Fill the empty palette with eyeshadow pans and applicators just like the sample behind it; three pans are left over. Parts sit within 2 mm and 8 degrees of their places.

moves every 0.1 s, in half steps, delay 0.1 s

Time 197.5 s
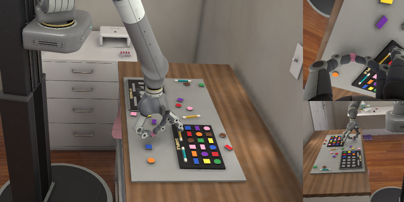C531 R520713545505600503584494553010t500481658i530608669m500514660r470609669e470557540

R500500602501518501500
R500500602500518500500
R500500602500516500500
R502500600500516500500e547486602
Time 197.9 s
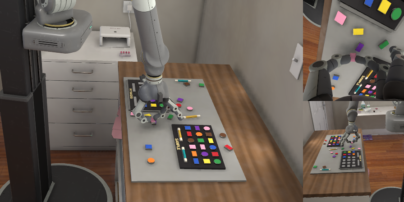C531 R520714571506600502592494540010t500481658i530608669m500514660r470609669e487550565

R500500599500518500500e542488605
R500500599500518500500
R500500599500516500500
R500500602501516501500
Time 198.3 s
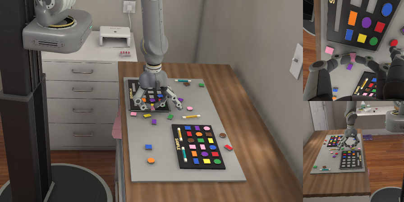C531 R520714593506600502596494527010t500481658i530608669m500514660r470609669e495548590

R500498602500518500500
R500502593500516500500
R500508582500514500500
R500514558500510500500
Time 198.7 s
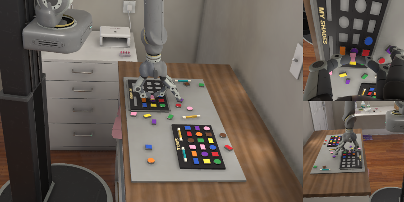C531 R519714614506600501599494515010t500481658i530608669m500514660r470609669e497548610

R501516537500506500500
R501512520
hold
hold
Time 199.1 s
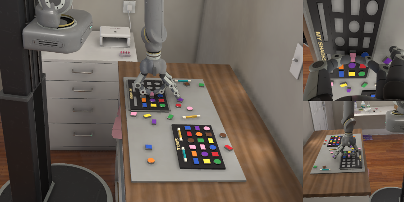C531 R520717621506600500599494510010t500481658i530608669m500514660r470609669e498550617

R499500499
hold
R500502500m500497499
R500506500i500501499r500501499
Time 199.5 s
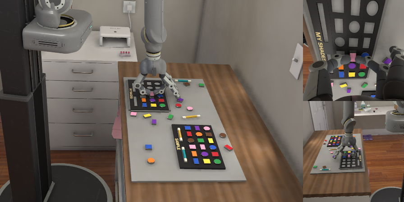C531 R519717621506600501599494511010t500481658i530608669m500514660r470609669e498551617

R500508500i500503498m500498500r500503498
R500508500t500502498i500505497r500504497
R500506500t500502499i500505497r500505497
Rt500501499i500505497r500505497
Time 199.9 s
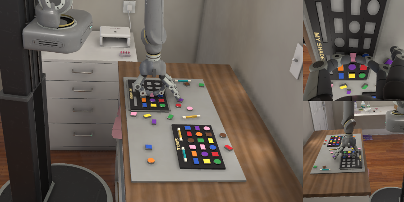C531 R519719621506600501599494511010t500481658i530612667m500515661r470611667e499552618

Ri500504497m500497498r500504497
Rr500503498
Ri500502498
Ri500501499m500498499
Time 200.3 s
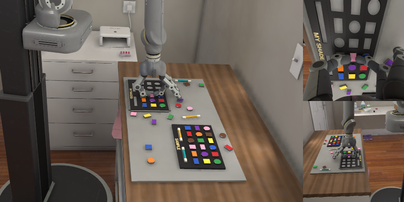C531 R519719621506600501599494511011t500481658i530616664m500515661r470617663e499552618

R500502500t500501500i500500501m500499500r500499501
Rt500499500i500499501m500501500r500498501
R500498500t500497500m500503500
R500492500i500501499m500504500
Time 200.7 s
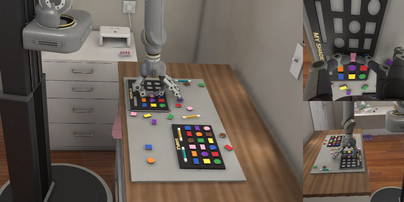C531 R519719621506600501599494511011t500481658i530616664m500515661r470616664e499552618

R500484500t500499500i500507495m500504500r500503498
R496480493500502500500t500497500m500506500r500506495
R485478475500504500500t500495500i500505496m500507499r500507495
R474478451500506500500i500506495r500506495
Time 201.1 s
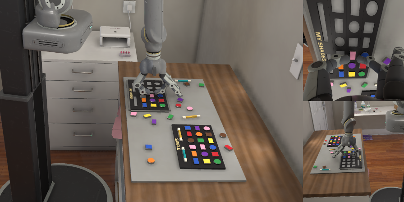C531 R519716621506600500599494510018t500479658i530618663m500519661r470618662e497550616

R465484423500508500500t500496500
R456492407500510500500m500501500r500501499
R450498401501512501500i500502498r500503497
R452502405501512501500r500504496
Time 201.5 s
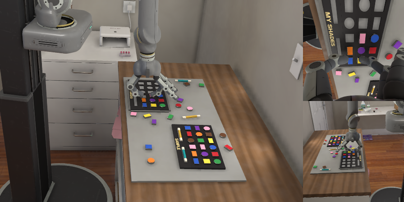C531 R511712603506600500600494503028t500474658i530624658m500525660r470622660e494545604

R459506415500510500500
R468510432499508501500i500502498e506510476
R477510454499506501500i500503497r500504496e508510488
R486506474e507508493
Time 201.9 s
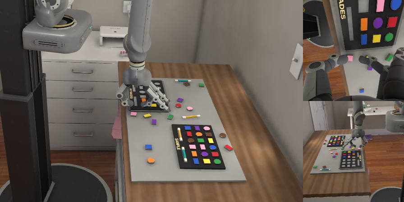C531 R503714586506600500600494496028t500473658i530622659m500525660r470622660e495547596

R494502489e504502498
Re500500503
hold
hold
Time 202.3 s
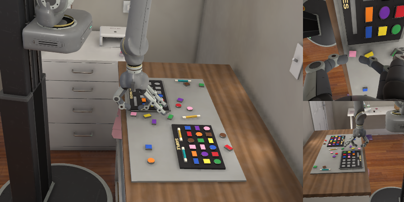C531 R501715584506600500600494495028t500473658i530622659m500525660r470622660e495547596

R500512500500504500500
R500524500500506500500
R501524501
R500518500t500504500i500503498m500496500r500503497
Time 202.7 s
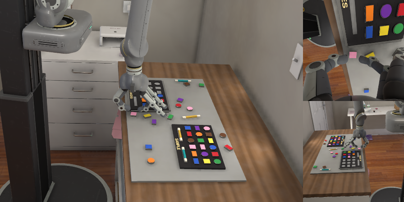C531 R501717584506600500600494493028t500473658i530622659m500525660r470622660e498550597

R499510499t500505500m500495500
R500504500m500495500
Rt500504500m500495500
Rm500495500
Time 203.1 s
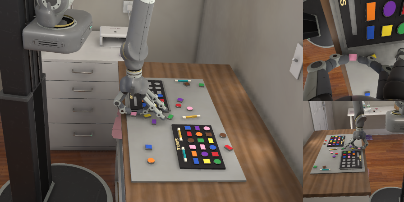C531 R501720584506600500600494493020t500477658i530624657m500521660r470621660e500553599

Rt500503500m500495500
Rt500499499m500499499
Rt500501499i500496504m500497498r500501499
R500498500i500493506r500498501
